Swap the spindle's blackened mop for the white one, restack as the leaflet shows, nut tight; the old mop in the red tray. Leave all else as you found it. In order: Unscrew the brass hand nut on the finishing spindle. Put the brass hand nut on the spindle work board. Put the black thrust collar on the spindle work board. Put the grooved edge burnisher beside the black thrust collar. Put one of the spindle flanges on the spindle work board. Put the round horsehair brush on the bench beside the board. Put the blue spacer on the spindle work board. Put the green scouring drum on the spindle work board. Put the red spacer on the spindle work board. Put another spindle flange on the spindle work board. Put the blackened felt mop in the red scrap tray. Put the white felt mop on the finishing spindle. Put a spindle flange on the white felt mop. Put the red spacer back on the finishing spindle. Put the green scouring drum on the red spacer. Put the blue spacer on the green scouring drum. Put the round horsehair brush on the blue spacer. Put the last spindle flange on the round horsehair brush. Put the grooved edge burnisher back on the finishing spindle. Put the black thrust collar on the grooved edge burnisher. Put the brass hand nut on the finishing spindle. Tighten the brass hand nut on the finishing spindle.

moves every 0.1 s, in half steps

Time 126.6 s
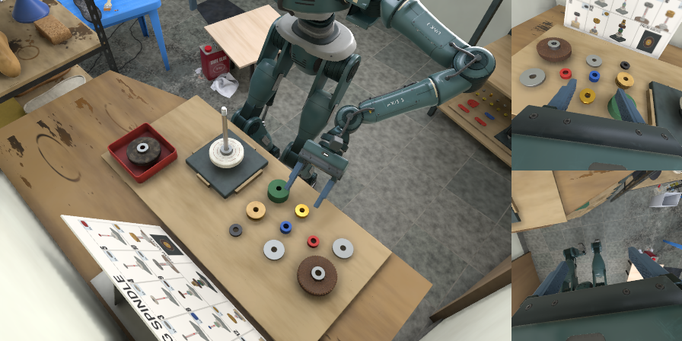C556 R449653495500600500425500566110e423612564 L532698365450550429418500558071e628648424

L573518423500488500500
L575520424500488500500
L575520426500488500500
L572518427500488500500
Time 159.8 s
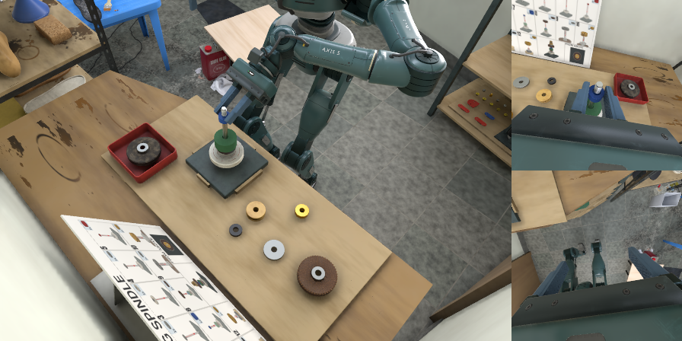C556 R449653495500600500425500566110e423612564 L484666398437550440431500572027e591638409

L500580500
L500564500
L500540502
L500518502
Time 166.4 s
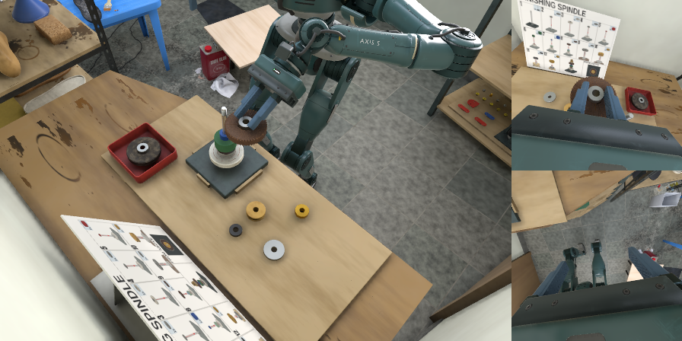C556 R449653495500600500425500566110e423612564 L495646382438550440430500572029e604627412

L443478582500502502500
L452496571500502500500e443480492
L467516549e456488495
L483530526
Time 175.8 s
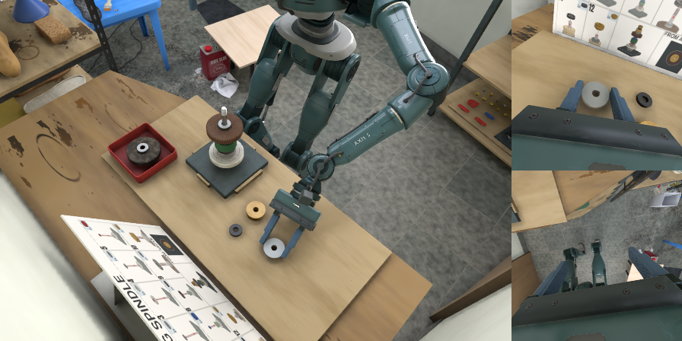C556 R449653495500600500425500566110e423612564 L514706336451550429418500557049e600649411

L484434532500504500500
L474424552500508500500
L469422563500508500500
L466424569500508500500
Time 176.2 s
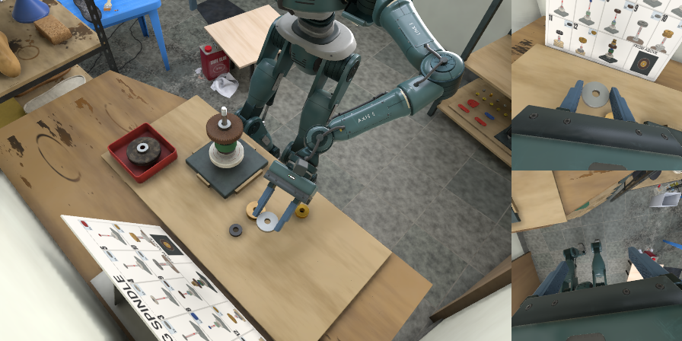C556 R449653495500600500425500566110e423612564 L509690347448550431420500560049e605642412

L464426571500508500500
L464426569500508502500
L466426569500508502500
L466426569500510500500e494468499
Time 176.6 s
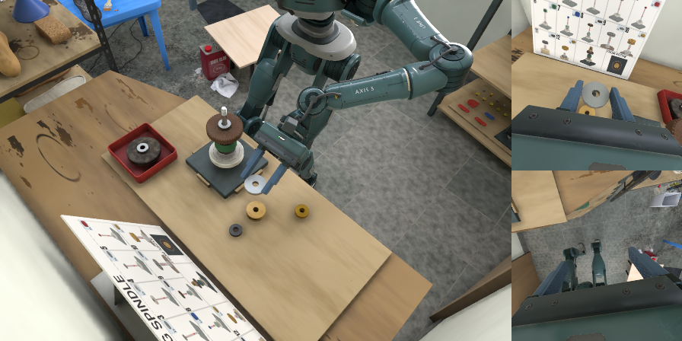C556 R449653495500600500425500566110e423612564 L503677360444550434424500564049e606637412

L464424571500510500500e490464499
L464424569500508500500
L466428569500508500500
L464428571500508500500
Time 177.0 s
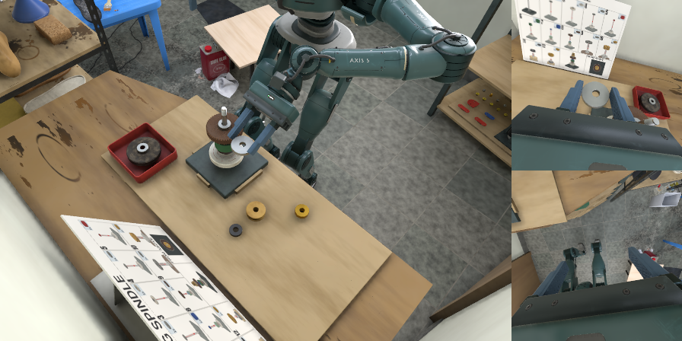C556 R449653495500600500425500566110e423612564 L494659377439550438429500570049e604630412

L463436576500508500500
L461448580500506500500
L464470574
L467492565
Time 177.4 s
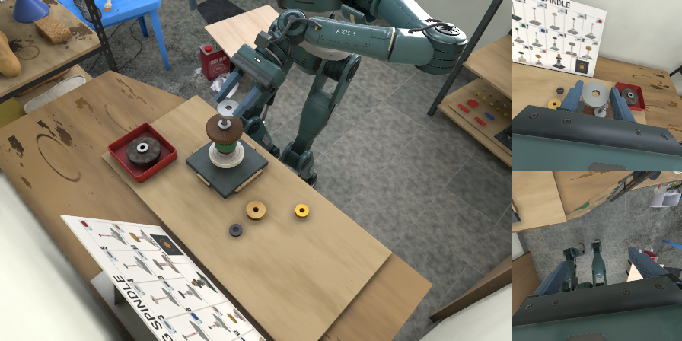C556 R449653495500600500425500566110e423612564 L487650392438550440431500572049e596624411

L477516544e468492497
L489528523
L497522508500502500500
hold
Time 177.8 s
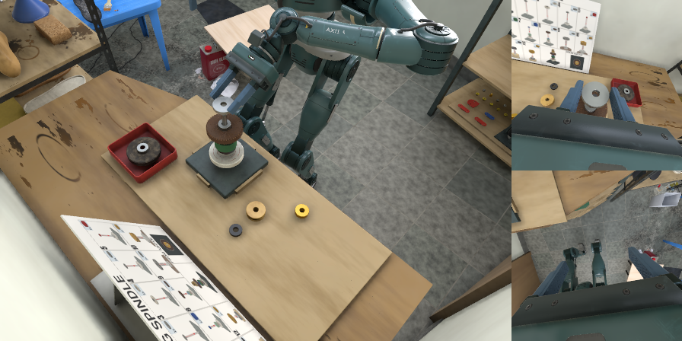C556 R449653495500600500425500566110e423612564 L484654398437550440431500573049e591624410

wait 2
L500500500
L500502500
L500504502
L500508502
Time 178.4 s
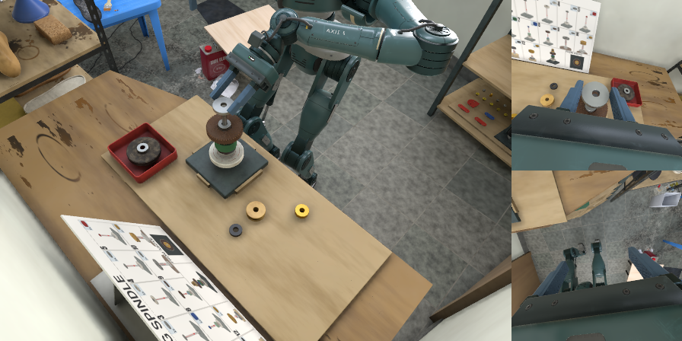C556 R449653495500600500425500566110e423612564 L484654398437550440431500573049e591624410

L500512500
L500512500
L500512500
L500512500
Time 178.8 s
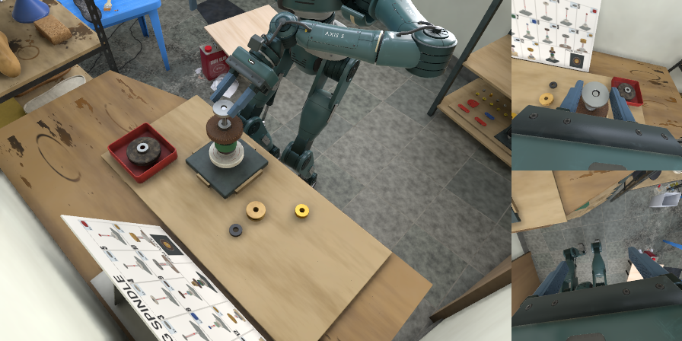C556 R449653495500600500425500566110e423612564 L484657398437550440431500573049e591625410

L500512500
L500512500
L500512500
L500512500
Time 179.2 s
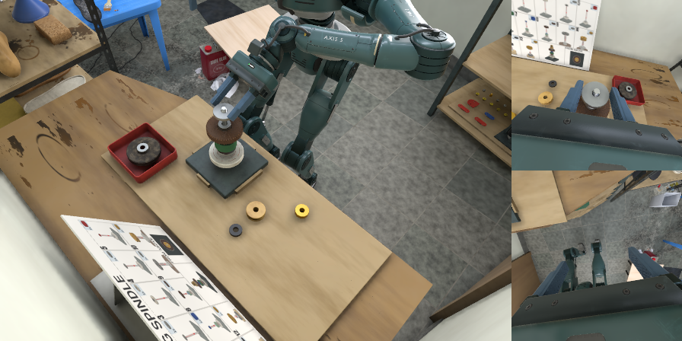C556 R449653495500600500425500566110e423612564 L484660398437550440431500573049e591627410

L500510500
L500506500
hold
hold
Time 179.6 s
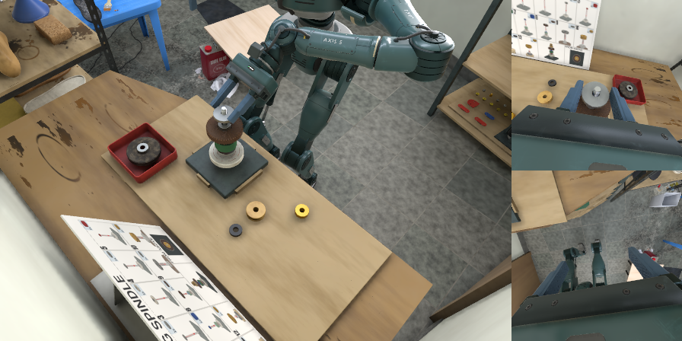C556 R449653495500600500425500566110e423612564 L484661398437550440431500573049e591627409

L500518500
L500534502
L500536502
L500524500
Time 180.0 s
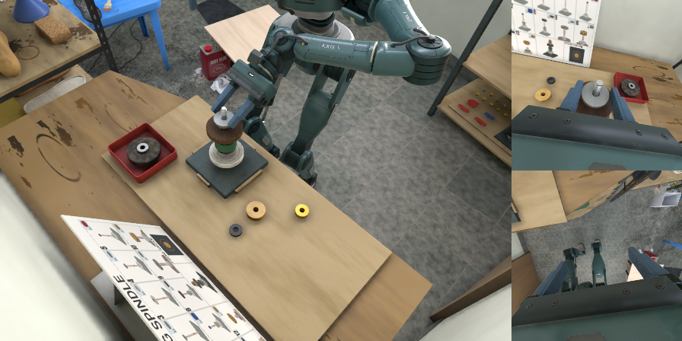C556 R449653495500600500425500566110e423612564 L484666398437550440431500573049e590630409

L500514500
hold
hold
L500502500500500500510
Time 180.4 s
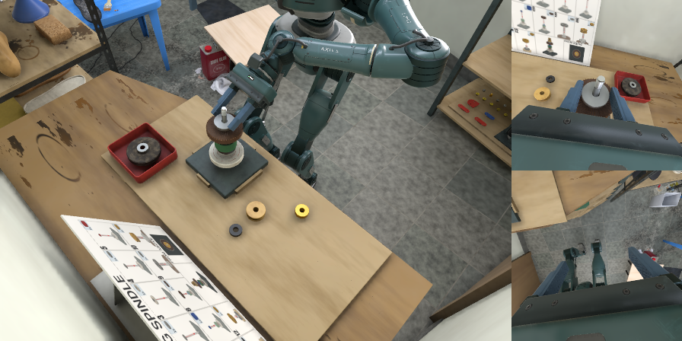C556 R449653495500600500425500566110e423612564 L484668398437550440431500573049e590631409

L500502500500500500506
hold
hold
L504498502500500500517
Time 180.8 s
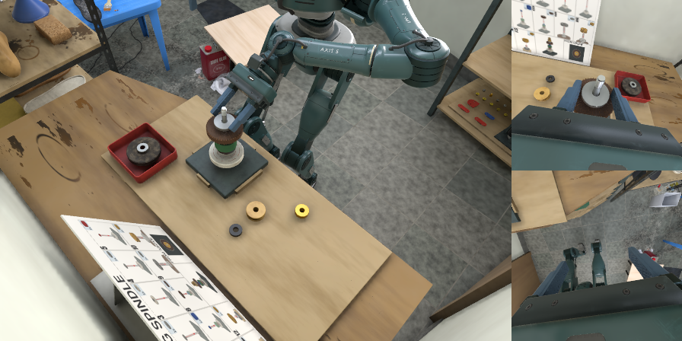C556 R449653495500600500425500566110e423612564 L484668398437550440431500573055e590631409

L519492510
L536488518
L555486512500498500500
L565488497
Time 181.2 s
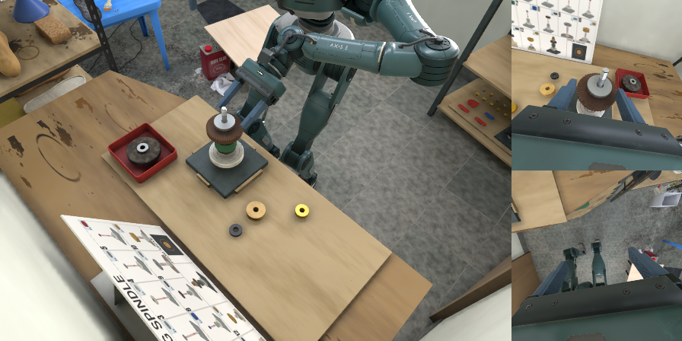C556 R449653495500600500425500566110e423612564 L491666401437550440431500572072e597631410

L568494467500496500500
L567506443502494500500
L554526429502492500500
L536548426500492500497
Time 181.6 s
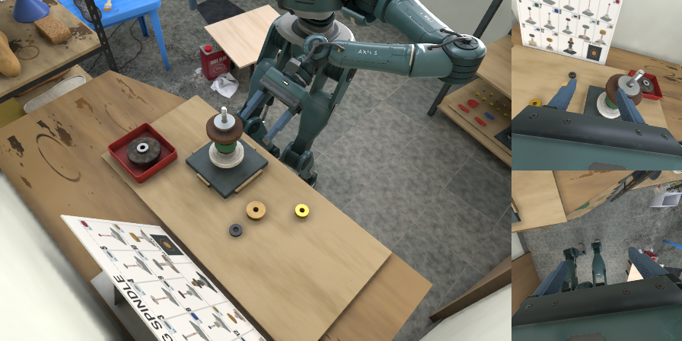C556 R449653495500600500425500566110e423612564 L505668391440550438428499570072e612634414

L518566432498494500500e512516503
L505576436500494500500
L497580439500494500500
L494584441500494500500
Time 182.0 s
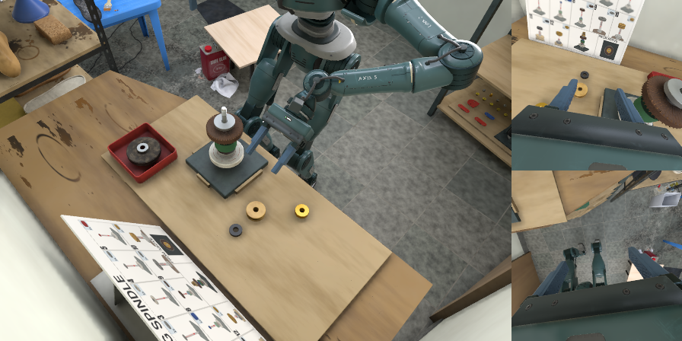C556 R449653495500600500425500566110e423612564 L507683376443550435425500566069e612638414

L496584443500494500500
L496580443500494500500
L495564453500494500500
L498546468
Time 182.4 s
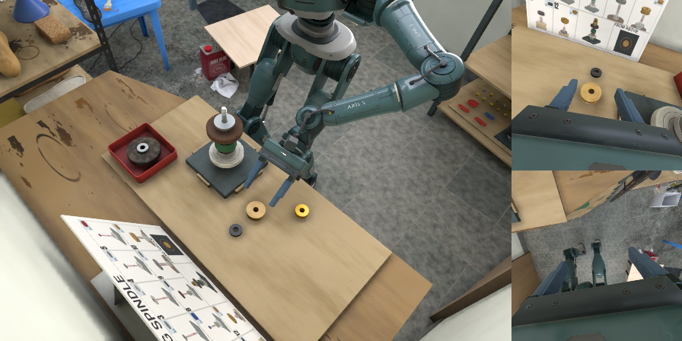C556 R449653495500600500425500566110e423612564 L506699365445550433422500563069e605644412

L500522484500498500500
hold
L498500500
hold
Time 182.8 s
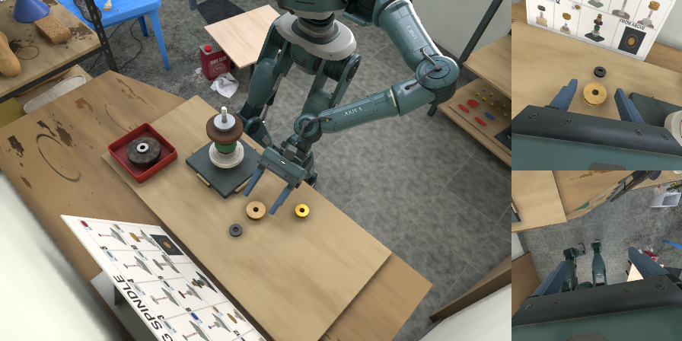C556 R449653495500600500425500566110e423612564 L506702363446550432422500562069e604645412

L500502500500500500488
L496514496
L493526491
L489532491
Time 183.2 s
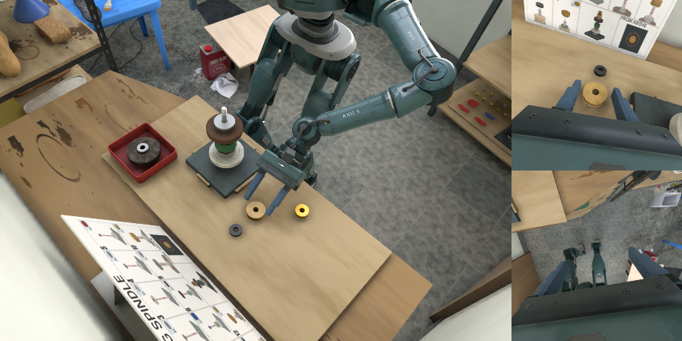C556 R449653495500600500425500566110e423612564 L505705362446550432422500562057e602647411

L491530491
L495518493
hold
hold
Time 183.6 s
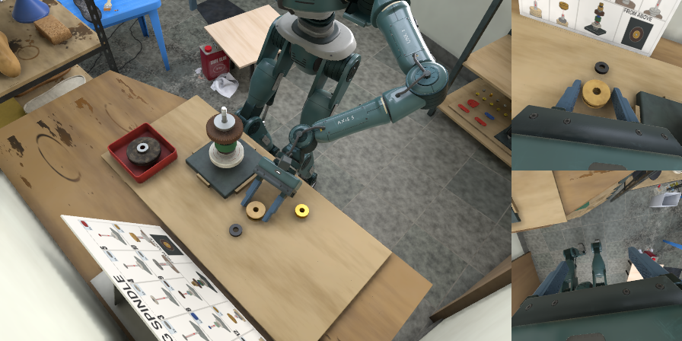C556 R449653495500600500425500566110e423612564 L503709360446550432422500562057e600649411

L502500500500500500481
hold
L500500500
hold
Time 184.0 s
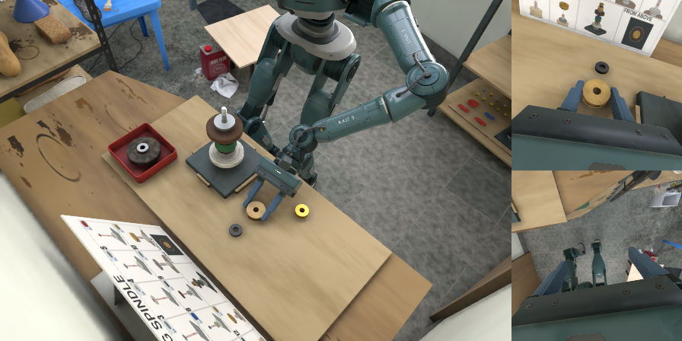C556 R449653495500600500425500566110e423612564 L504709360446550432422500562047e600649411

L500494502
L498472504
L495446508
L487420523500502500500
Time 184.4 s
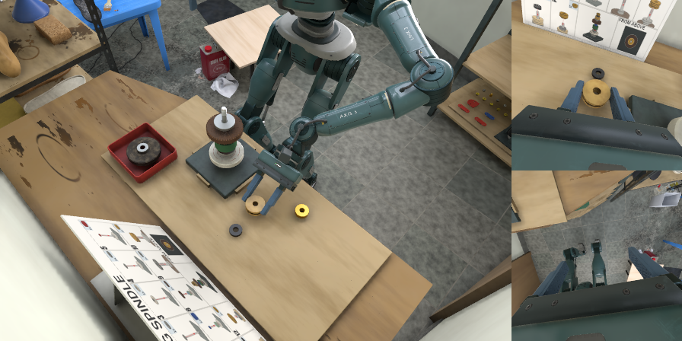C556 R449653495500600500425500566110e423612564 L503701362446550433422500562047e601646411

L480404536500506500500e510452499
L477398544500508500500e508450499
L475398548500508500500e504454502
L474400550500508500500
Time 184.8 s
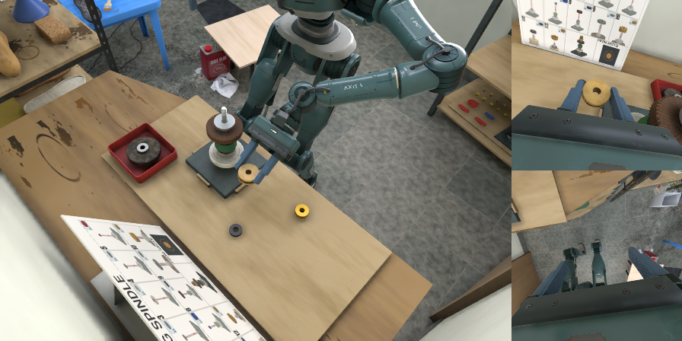C556 R449653495500600500425500566110e423612564 L498680372442550436425500567047e603636411

L475400548500508500500
L473396547500508500500
L472400549500508500500
L470408557500508500500
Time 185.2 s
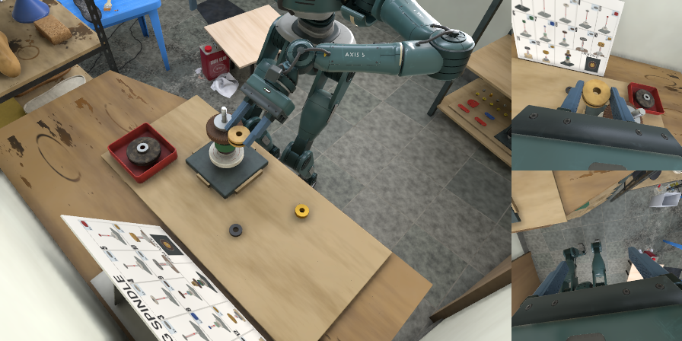C556 R449653495500600500425500566110e423612564 L493661381439550439429500571047e602628412

L467420563500506500500
L464452569
L465482567e452472497
L475512548
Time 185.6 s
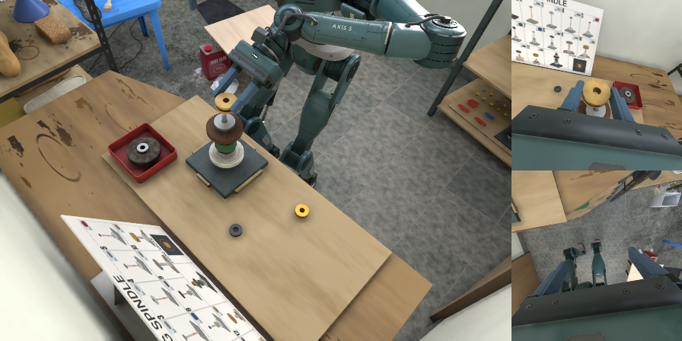C556 R449653495500600500425500566110e423612564 L485650396437550440431500572047e594621411

L487526525
L497526508
hold
L500500500
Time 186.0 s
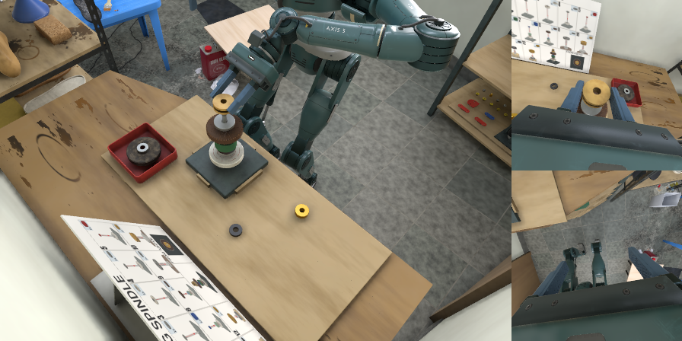C556 R449653495500600500425500566110e423612564 L484654398437550440431500572047e591622410

hold
hold
L498502500
hold
L500506500
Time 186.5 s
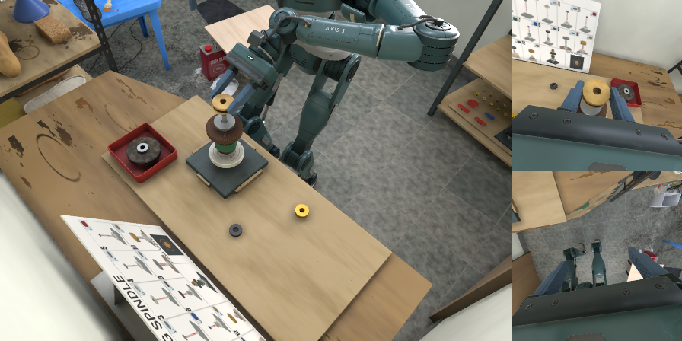C556 R449653495500600500425500566110e423612564 L484654398437550440431500572047e591622410

L500510500
L500512500
L500512502
L500512502
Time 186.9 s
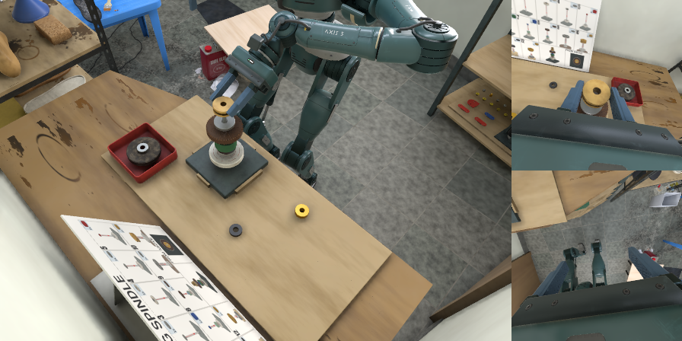C556 R449653495500600500425500566110e423612564 L484657398437550440431500572047e591623410

L500512500
L500512500
L502512500
L502512500
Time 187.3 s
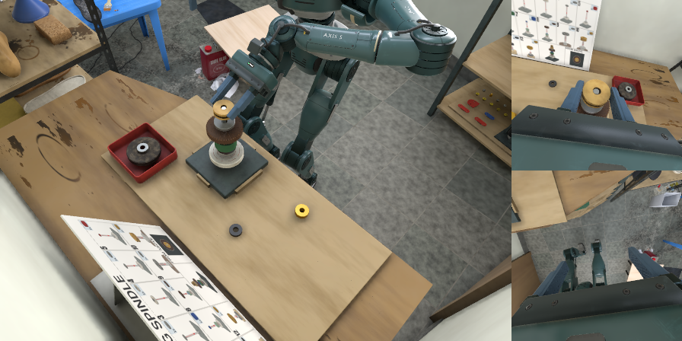C556 R449653495500600500425500566110e423612564 L484659398437550440431500572047e591624410

L500512500
L500510500
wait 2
L500500500
hold
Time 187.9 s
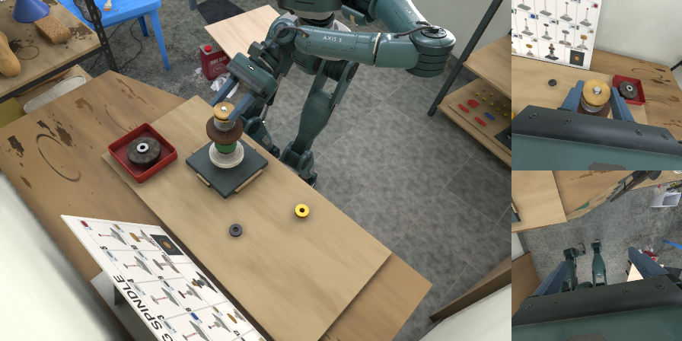C556 R449653495500600500425500566110e423612564 L484661398437550440431500572047e591625410

L500506500
L500516500
L500522500
L500522500
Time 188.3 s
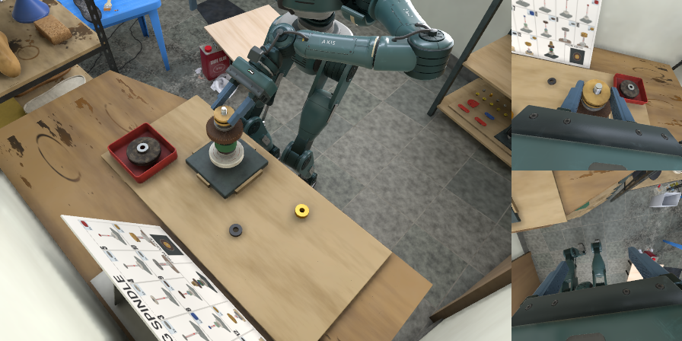C556 R449653495500600500425500566110e423612564 L484664398438550440431500572047e590626410

L500518500
hold
hold
hold
L500500500500500500510
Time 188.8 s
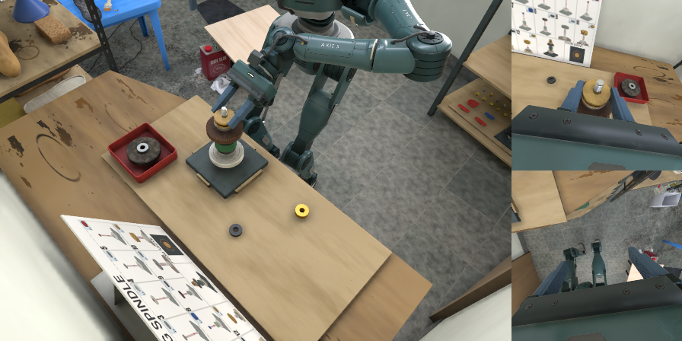C556 R449653495500600500425500566110e423612564 L484666398437550440431500572047e590628409

L500500500500500500506
hold
hold
L508498505500500500517
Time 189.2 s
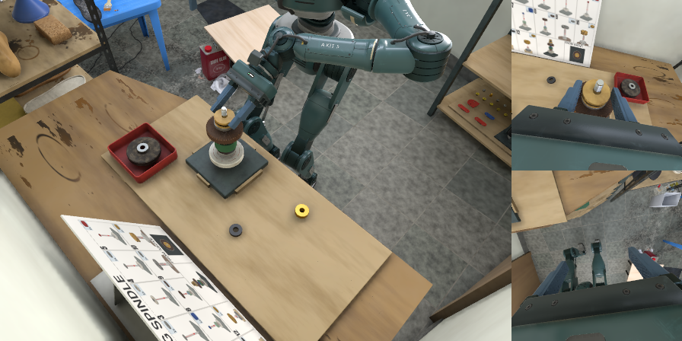C556 R449653495500600500425500566110e423612564 L484666398437550440431500572053e590628409

L526492517
L546486519
L562484507
L568490483500498500500
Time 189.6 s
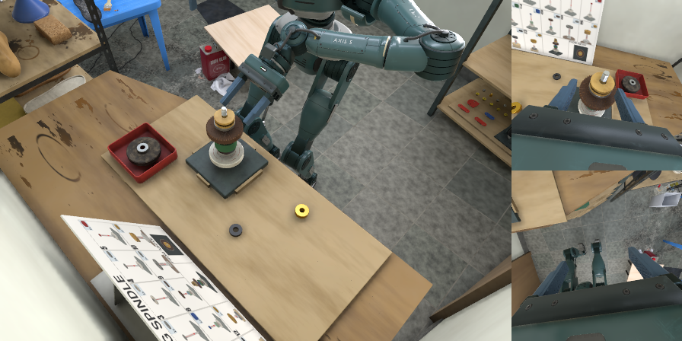C556 R449653495500600500425500566110e423612564 L491664401437550440431500572070e599628411

L568500453500496500500
L556514432500494500484
L537534420500494500500
L513552419500494500500
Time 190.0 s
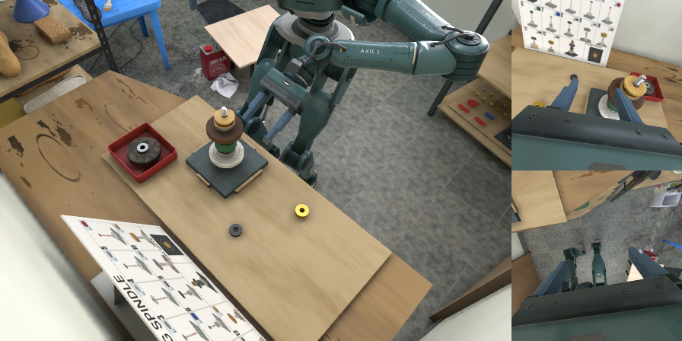C556 R449653495500600500425500566110e423612564 L505666388439550438428500570061e612632415

L492566425e485514492
L480572429500496500500e463512486
L475574431500494500500
L473576433500494500500
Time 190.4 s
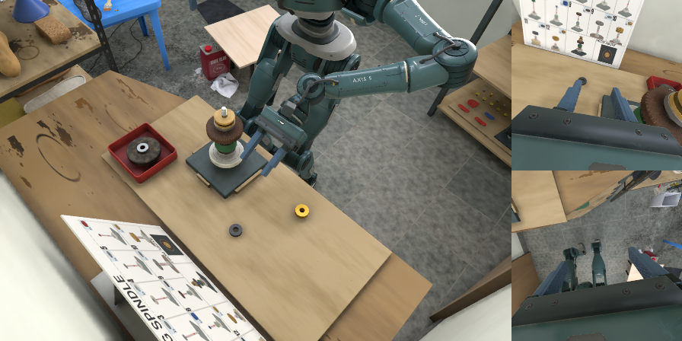C556 R449653495500600500425500566110e423612564 L502681372442550436426500567054e607635412

L473574433500496500500
L473574433500496500500
L473572433500494500500
L475566439
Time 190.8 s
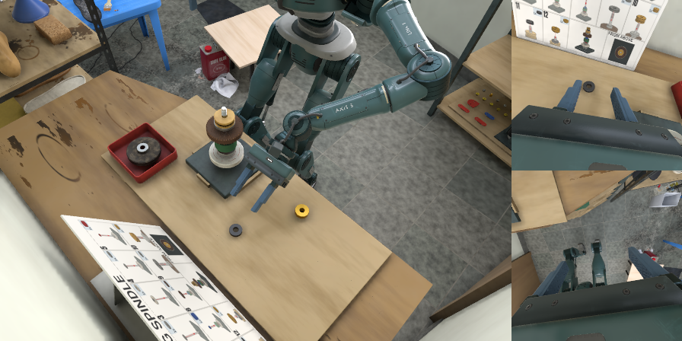C556 R449653495500600500425500566110e423612564 L496697357444550434424500564054e595642409

L479552451500496500500
L485534470
L491514489
L498502498
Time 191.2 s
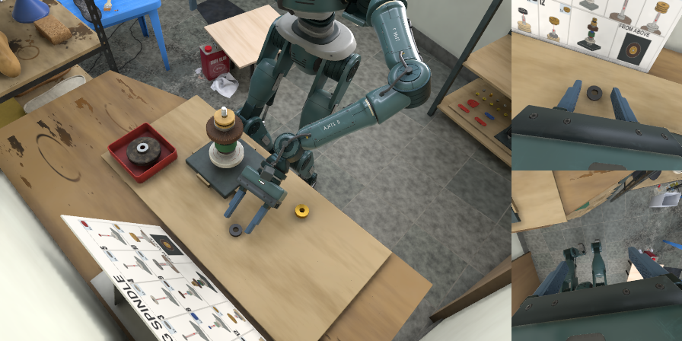C556 R449653495500600500425500566110e423612564 L493705350445550433422500563054e589646409

hold
hold
L496510496500500500487
L493518491
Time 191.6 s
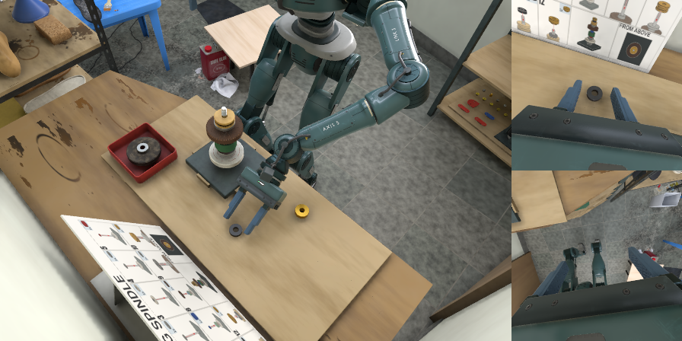C556 R449653495500600500425500566110e423612564 L493706350445550433422500563049e588647409

L491522489
L493520491
L496512496
hold
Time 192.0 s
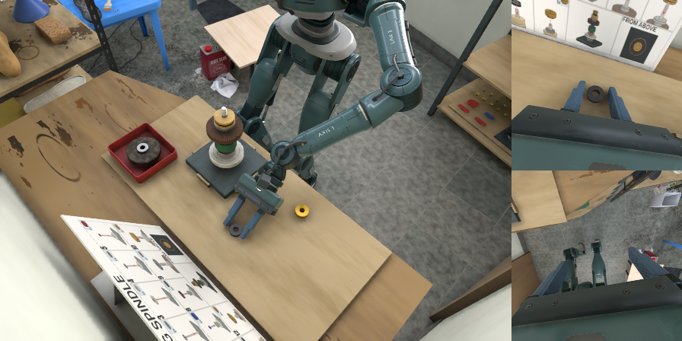C556 R449653495500600500425500566110e423612564 L491709348445550433422500563041e585649409

hold
L500500500500500500482
hold
hold
hold
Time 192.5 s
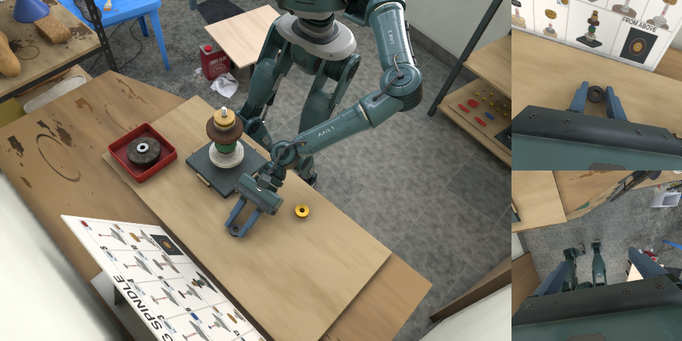C556 R449653495500600500425500566110e423612564 L491709348445550433422500563031e585649409

L500496500
L500476500
L500448500
L500420504
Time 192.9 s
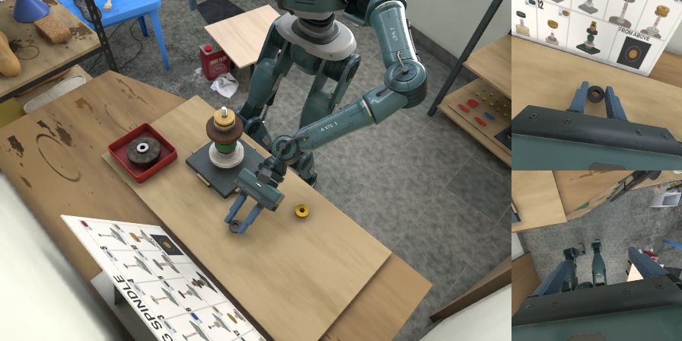C556 R449653495500600500425500566110e423612564 L491702348445550433422500563031e586646409

L500402514
L500400532500504500500
L498406552500506500500
L497412564500508500500
